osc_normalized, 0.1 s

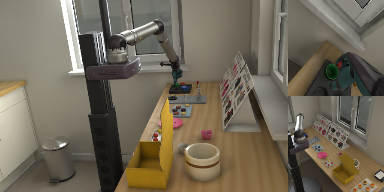R 260 645 62, 0 0 -100, -5 100 0, 46, tips 15 5 125, 15 89 125, 6 43 74, -10 40 65, -22 40 57. Base. Camera 692 -1524 719, -30 90 -32, 96 28 -10

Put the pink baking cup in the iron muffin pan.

[0.045, -0.121, 0.077, 0.002, -0.001, -0.050, 0.03, 0.000, 0.000, 0.000, 0.000, 0.000, 0.000, 0.000, 0.000, 0.000, 0.000, 0.000, 0.000, 0.000, -0.002, 0.007, 0.000, 0.000, 0.000]
